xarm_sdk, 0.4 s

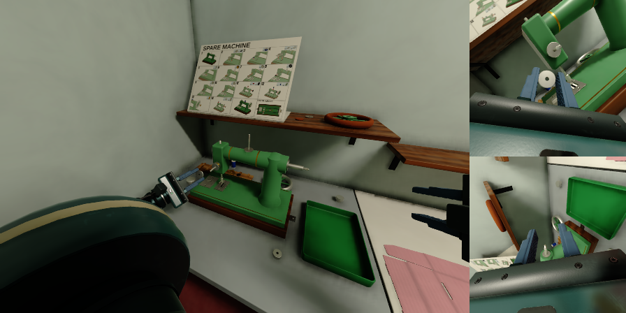R 475 -32 1065, 72 48 -50, -41 -29 -86, 37. L 339 487 946, 99 -7 15, 8 -64 -76, 29. Base. Head 44 27. Camera 95 64 1267, 64 62 -46, 70 -72 0
right.set_servo_cartesian([475.3, -32.5, 1064.7, -120.3, -0.7, -55.9])
right.set_gripper_position(283)
left.set_servo_cartesian([338.8, 487.0, 945.7, -78.6, -38.8, -101.1])
left.set_gripper_position(222)
base.move(0.0, 0.0, 0.0)
head.move(44.3, 27.5)

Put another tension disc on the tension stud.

left.set_servo_cartesian([323.7, 445.0, 963.8, -70.2, -25.9, -115.3])
left.set_gripper_position(144)
base.move(-0.1, 0.1, 0.0)
head.move(44.2, 27.5)
